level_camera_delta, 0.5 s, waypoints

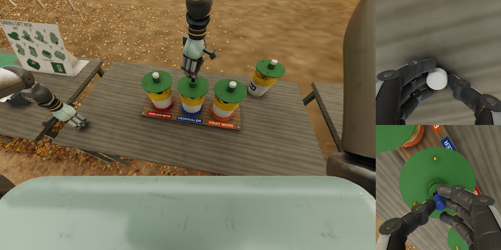R 27 366 471, -2 100 -3, -64 -4 -76, 11, tips 0 -13 144, 23 8 145, 0 16 147, -23 8 145. L -600 605 356, 0 100 -1, -86 1 50, 24, tips 0 20 144, 23 -13 145, 0 -22 148, -23 -12 145. Base. Head 0 60. Camera 626, 0 87 50, 100 0 0

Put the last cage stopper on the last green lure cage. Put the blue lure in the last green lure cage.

R501512502492500507489t500505498i500500500m500489496r500501500 L501500501500500500485t500492497i500500501m500512496r500499500 B500500500
